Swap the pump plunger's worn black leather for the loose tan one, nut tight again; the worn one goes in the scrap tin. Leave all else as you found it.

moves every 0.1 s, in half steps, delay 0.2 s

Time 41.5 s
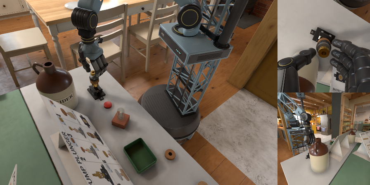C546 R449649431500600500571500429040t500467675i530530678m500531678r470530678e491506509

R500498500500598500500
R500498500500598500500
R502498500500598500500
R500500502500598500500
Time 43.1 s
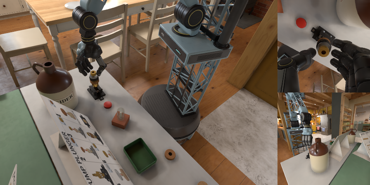C546 R449649431500600500420500561040t500467675i530530678m500531678r470531678e513493474

R500500500500602500500
R500498500500602500500e520500464
R500500500502602500500
R498500500502602500500
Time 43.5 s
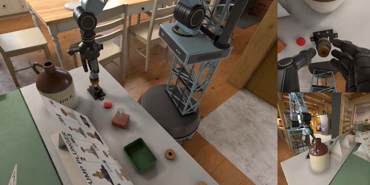C546 R449649431500600499475501597040t500467675i530530678m500531678r470531678e517493466

R500500498500600502500
R500500500500600502500e520504464
R500500502500576500500
R498500500500536500500
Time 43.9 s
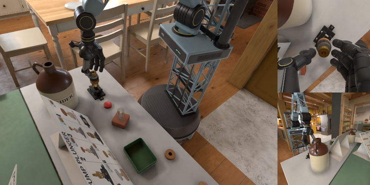C546 R449649431500600500555500584040t500467675i530530678m500531678r470531678e522493458

hold
R500500500
Rt500502500m500498500r500498500
Rt500508500m500490500r500489499
Rr500484495
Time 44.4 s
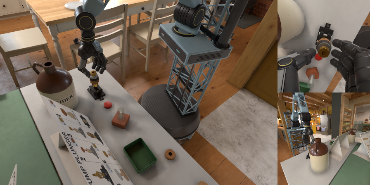C546 R449649431500600500562501579040t500467675i530530678m500531678r470531678e523494456

Rr500484495
Rm500493499r500485494
Rt500504500m500489498r500485493
Rt500506500m500488498r500486492
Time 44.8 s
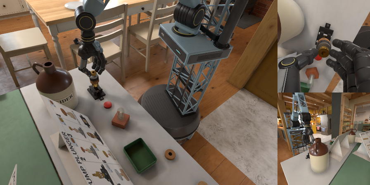C546 R449649431500600500562501579028t500473676i530530678m500524679r470514673e523494457

R500500500t500507500m500487497r500486492
Rt500509499m500486496r500487491
Rt500510498m500484494r500487490
Rt500510497m500484495r500488490
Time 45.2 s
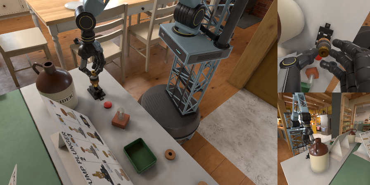C546 R449649431500600500562501579026t500474677i530530678m500523679r470496664e523493457

hold
hold
R500502500502476500500
R500502500502450500500
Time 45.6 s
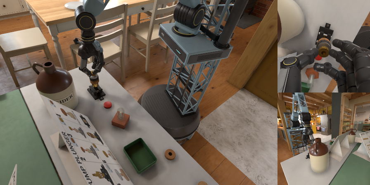C546 R449649431500600500562501579025t500475677i530530678m500523679r470483653e523493457

R500502500500424500500
R502502500500406500500
R502502501500396500500
R502502501500394498500
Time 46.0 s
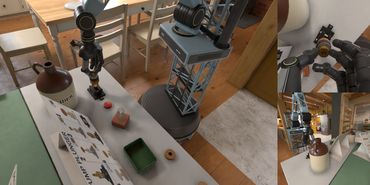C546 R449649431499600500525500597025t500475677i530530678m500523679r470482653e520493461

R502502501500394498500e472500546
R502502501500394500500t500501498m500496498r500492490
R502502501500396500500m500494497
R502502501500396498500t500503496m500493496r500494491
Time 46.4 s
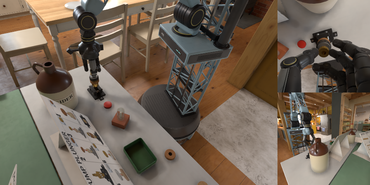C546 R449649431500600500450500587026t500475677i530530678m500523679r470482652e515493470

R500500502500394498500t500504497m500489496r500497494
R500500502500394500500t500506497m500486495r500499494
R500498502500396500500t500508498m500486496r500499494e477506547
R500498502500396500500
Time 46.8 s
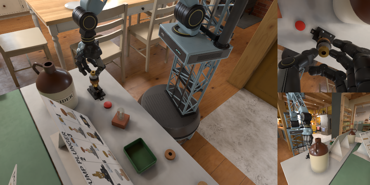C546 R449649431500600500404500527027t500473675i530530678m500523678r470474640e511493478

R501498504500396498500
R502500501500396498500t500502502m500496500r500500495
R500500502500398498500t500503502m500494500r500500495
R500500502500400500500t500505502m500490499r500500495
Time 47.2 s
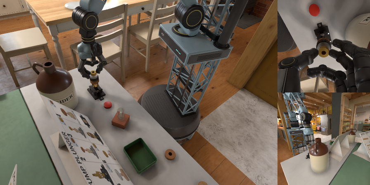C546 R449649431500600500412500452026t500474675i530530678m500524678r470474635e506495487

R500502502500400500500t500506501m500487497r500500495e472516546
R500502502500400500500t500507499m500485495r500500495
R499502502500402498500t500508496m500484495r500500495
R500502500501400498500
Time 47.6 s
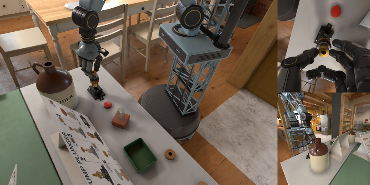C546 R449648431499600500468500405026t500474678i530530678m500524680r470474628e500498496

R500500500500402500500
R500498502500414500500e477520541
R500498502500432500500
R498498500500462500500
